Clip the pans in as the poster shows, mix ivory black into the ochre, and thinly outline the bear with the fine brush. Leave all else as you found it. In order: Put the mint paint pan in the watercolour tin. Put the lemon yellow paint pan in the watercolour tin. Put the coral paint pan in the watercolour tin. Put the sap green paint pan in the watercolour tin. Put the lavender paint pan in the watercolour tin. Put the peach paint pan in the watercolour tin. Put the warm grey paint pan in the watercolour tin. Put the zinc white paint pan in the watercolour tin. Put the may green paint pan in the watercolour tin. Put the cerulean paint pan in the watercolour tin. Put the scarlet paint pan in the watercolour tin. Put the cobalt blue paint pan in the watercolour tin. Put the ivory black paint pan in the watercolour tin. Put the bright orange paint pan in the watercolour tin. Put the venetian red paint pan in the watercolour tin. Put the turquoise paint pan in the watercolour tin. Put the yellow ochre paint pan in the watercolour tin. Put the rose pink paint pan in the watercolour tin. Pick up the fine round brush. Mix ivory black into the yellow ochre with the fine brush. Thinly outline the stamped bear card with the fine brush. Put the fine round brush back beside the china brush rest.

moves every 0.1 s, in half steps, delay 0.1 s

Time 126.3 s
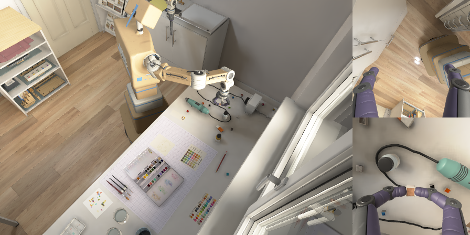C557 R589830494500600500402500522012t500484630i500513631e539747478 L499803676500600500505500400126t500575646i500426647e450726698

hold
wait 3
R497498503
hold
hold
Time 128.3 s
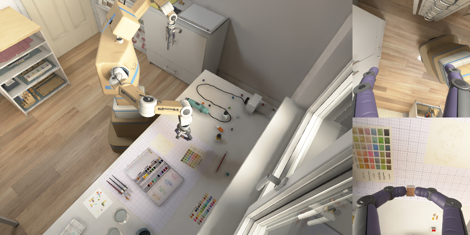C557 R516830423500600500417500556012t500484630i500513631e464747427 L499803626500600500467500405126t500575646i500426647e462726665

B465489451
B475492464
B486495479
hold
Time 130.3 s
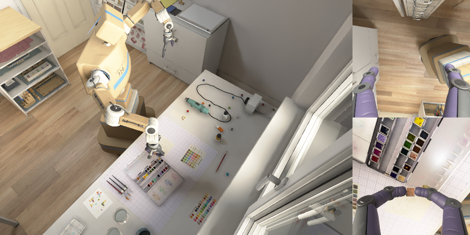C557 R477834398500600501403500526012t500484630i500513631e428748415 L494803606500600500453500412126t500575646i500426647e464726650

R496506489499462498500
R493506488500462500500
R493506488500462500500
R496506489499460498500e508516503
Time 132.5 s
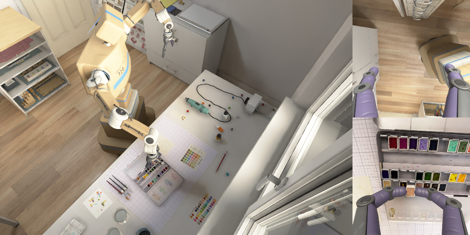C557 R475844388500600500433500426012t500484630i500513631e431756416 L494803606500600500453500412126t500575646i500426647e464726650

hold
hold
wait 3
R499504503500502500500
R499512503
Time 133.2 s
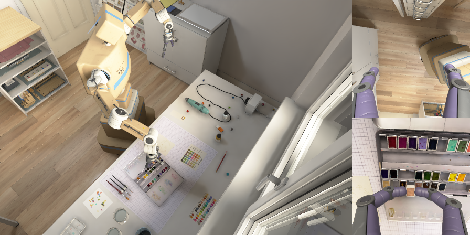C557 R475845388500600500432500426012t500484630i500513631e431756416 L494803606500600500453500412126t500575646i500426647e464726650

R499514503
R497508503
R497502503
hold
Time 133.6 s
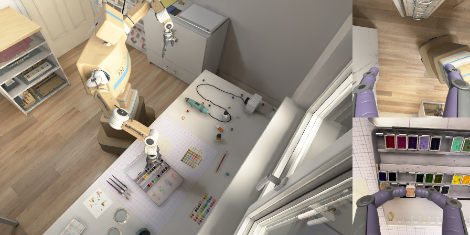C557 R475848388500600500432500427012t500484630i500513631e432758416 L494803606500600500453500412126t500575646i500426647e464726650

hold
Rt500501500
Ri500499500
Rt500499500i500501500
Rt500497500i500504500
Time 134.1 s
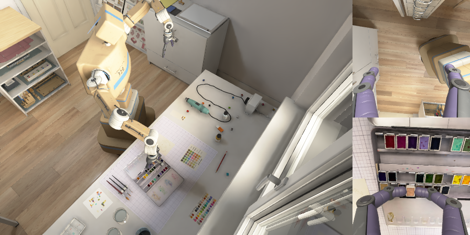C557 R475848388500600500432500427013t500484630i500513631e431758416 L494803606500600500453500412126t500575646i500426647e464726650

hold
hold
Rt500501500i500502500
Rt500501500
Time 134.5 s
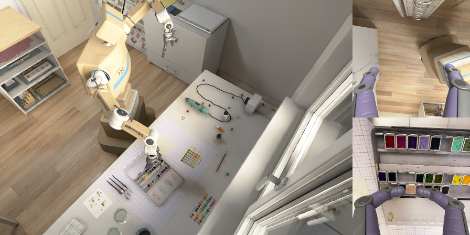C557 R475848388500600500432500427019t500482630i500517631e431758416 L494803606500600500453500412126t500575646i500426647e464726650

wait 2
R497494503t500502499i500497498
R497492503t500504498i500494497
R497492503t500505500i500495500
Ri500496501
Rt500503501
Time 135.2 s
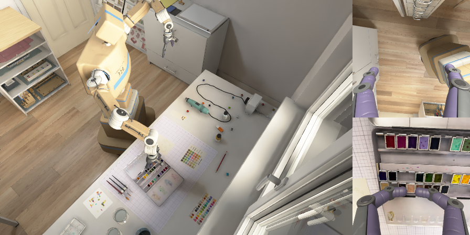C557 R475847388500600500432500427011t500486629i500513629e431757416 L494803606500600500453500412126t500575646i500426647e464726650

Rt500500499i500498499
R498496505t500503500i500496500
Rt500504500i500495500
hold
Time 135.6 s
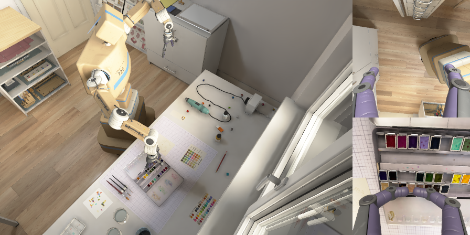C557 R475847389500600500432500427003t500490630i500509630e431757416 L494803606500600500453500412126t500575646i500426647e464726650

Rt500504500i500495500
Rt500504500
Rt500499500i500499500
R499500503t500501499i500496498
R499502503t500502498
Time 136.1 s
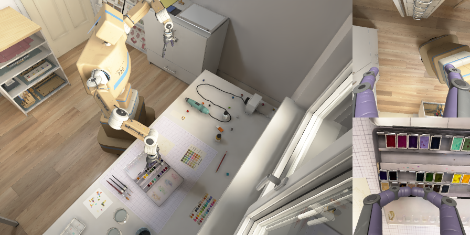C557 R475847389500600500432500427000t500493630i500506631e431757416 L494803606500600500453500412126t500575646i500426647e464726650

R496504501i500495497
R496504501t500502499i500497498
Rt500503499i500496498
Rt500504498i500494497
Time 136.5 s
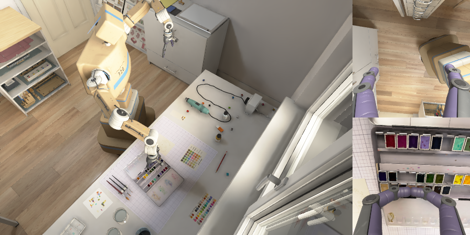C557 R475848389500600500432500427000t500492629i500505630e431758416 L494803606500600500453500412126t500575646i500426647e464726650

hold
hold
R497484503
R497468503
R496452501t500501499i500497498
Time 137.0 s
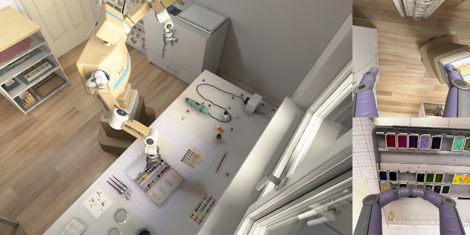C557 R475847389500600500432500427000t500493629i500505630e431758416 L494803606500600500453500412126t500575646i500426647e464726650

R497444503t500497500i500503500
R497440503t500493501i500509500
R497444503t500495501i500507501
R499452503t500494501i500508501
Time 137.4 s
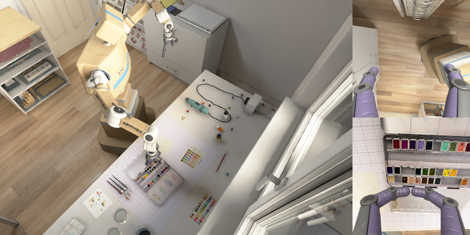C557 R475836389501600500432501427005t500488630i500510630e430752416 L494803606500600500453500412126t500575646i500426647e464726650

R499460503t500496500
R497476503
hold
R497496503
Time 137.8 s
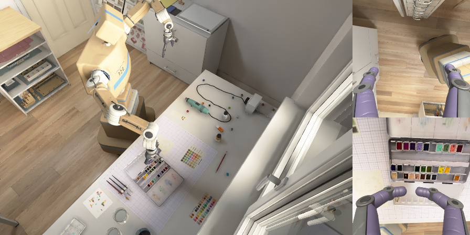C557 R475830388501600500432500427015t500484630i500515631e430748417 L494803606500600500453500412126t500575646i500426647e464726650

R497496503
hold
B499497504
B499493513
B498488523
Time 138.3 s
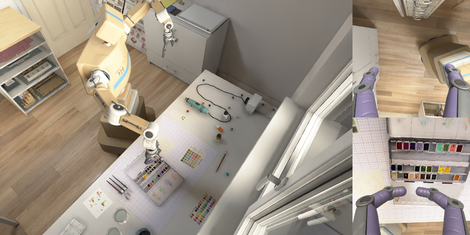C557 R476830389500600500432500427015t500483630i500516631e430748417 L494803606500600500453500412126t500575646i500426647e463726650

B498483532
B497478541
B497473549
B496468558
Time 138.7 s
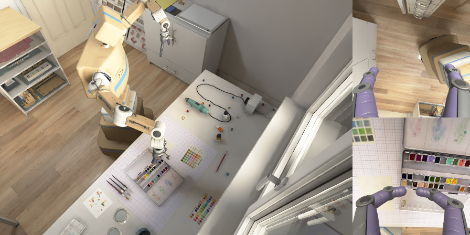C557 R487830390500600500439500421016t500483630i500516631e440748414 L486803608500600500461500408126t500575646i500426647e453726649

B496465564
B496462571
B497458577
B497457580
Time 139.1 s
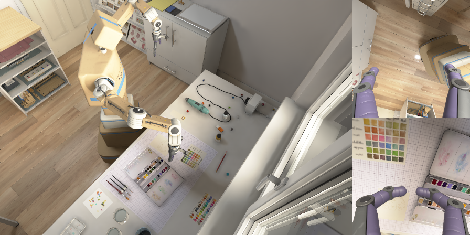C557 R511830396500600500454500411016t500483630i500516631e460748411 L471803610500600500478500402126t500575646i500426647e430726644

B496455583
B496453587
B496452587
B496453587
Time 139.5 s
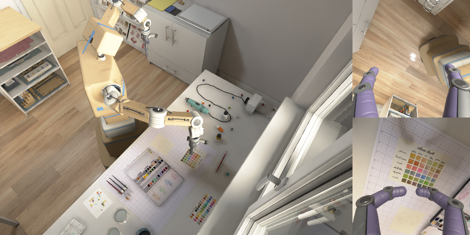C557 R540830410500600500476500403016t500483630i500516631e487748413 L450803609500600500502500400126t500575646i500426647e403726633

B496454585
B496456582
B496457579
B497461572
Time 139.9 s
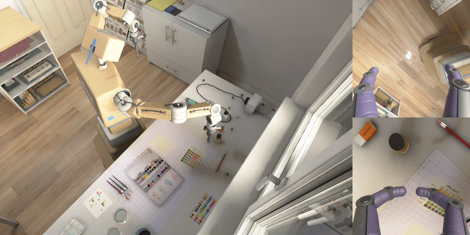C557 R565830431500600500500500400016t500483630i500516631e513748421 L430803602500600500526500403126t500575646i500426647e378726614

B497463569
B497468560
B496471553
B497475545
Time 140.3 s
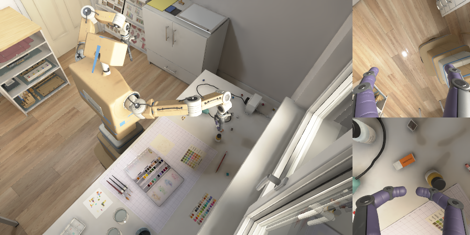C557 R582830452500600500520500402016t500483630i500516631e532748432 L416803594500600500544500410126t500575646i500426647e363726596

B498480536
B498486526
B498491517
hold
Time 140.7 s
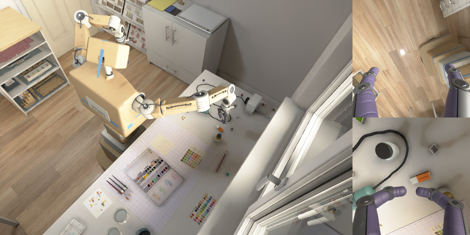C557 R589830465500600500530500405016t500483630i500516631e542748440 L409803588500600500553500415126t500575646i500426647e356726584

hold
hold
hold
hold
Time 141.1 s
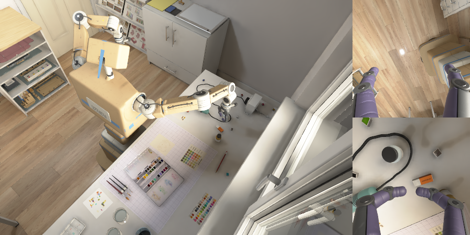C557 R589830467500600500531500405016t500483630i500516631e543748440 L408803587500600500555500416126t500575646i500426647e355726582

R507502491506490498500t500499500i500501500
R517506483511478496500t500498500i500503500
R525510477515470494500
R530514477516468491500t500497500i500503499
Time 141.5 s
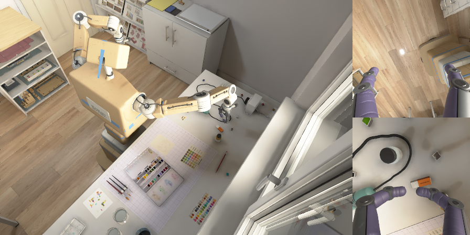C557 R591831465501600504538503408017t500483630i500517631e543749438 L408803587500600500555500416126t500575646i500426647e355726582

R533518476516466487500
R535522475517468483500t500498500i500502500
R537526479517472478500
R538532483516474474500t500498500i500502500
